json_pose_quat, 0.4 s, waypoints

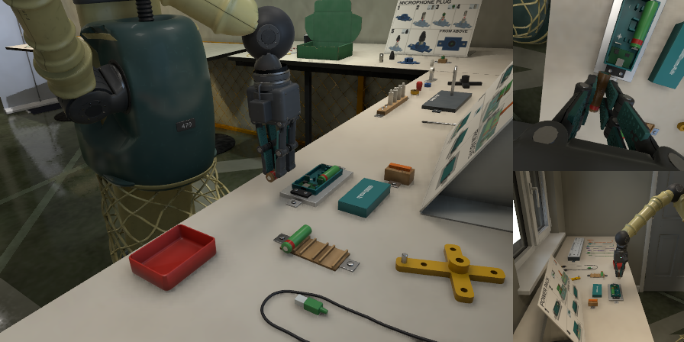R 674 -63 84, 4 2 -100, 97 22 4, 17. Camera 1192 -510 388, -72 55 -42, 63 78 -6
{"arm": {"position": [0.674, -0.063, 0.084], "rotation": [0.008, 0.623, 0.782, 0.019], "gripper": 0.017}}

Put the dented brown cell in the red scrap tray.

{"arm": {"position": [0.690, -0.207, 0.084], "rotation": [0.010, 0.624, 0.782, 0.015], "gripper": 0.009}}
